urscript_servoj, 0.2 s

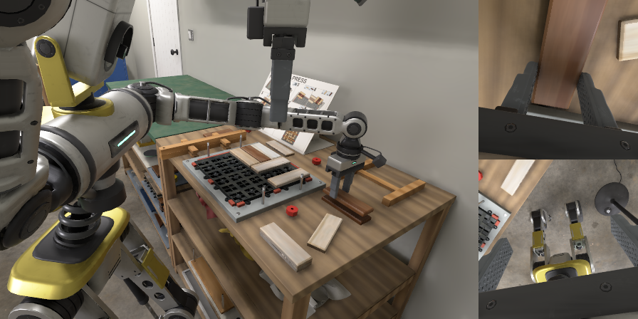R joints 152 15 -121 75 -32 101 -132, 395 -86 1258, 0 0 -100, 0 -100 0, 110. L joints 79 20 -68 39 70 -93 -35, 614 246 898, 0 0 -100, -78 -63 0, 45. Torso joints 392. Base. Camera 378 -479 1364, -8 88 -46, 99 10 2
servoj([2.6502, 0.2699, -2.1155, 1.3027, -0.5644, 1.7543, -2.3123]) # right
rq_move(0) # right
servoj([1.3821, 0.3548, -1.1928, 0.6800, 1.2166, -1.6245, -0.6106]) # left
rq_move(150) # left
set_torso([0.392])
set_base([0.000, 0.000, 0.0000])

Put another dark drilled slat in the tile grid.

servoj([2.6507, 0.2693, -2.1152, 1.3047, -0.5641, 1.7529, -2.3107]) # right
servoj([1.4268, 0.4621, -1.1979, 0.8688, 1.2709, -1.7200, -0.3972]) # left
rq_move(171) # left
set_base([0.000, 0.000, -0.0002])
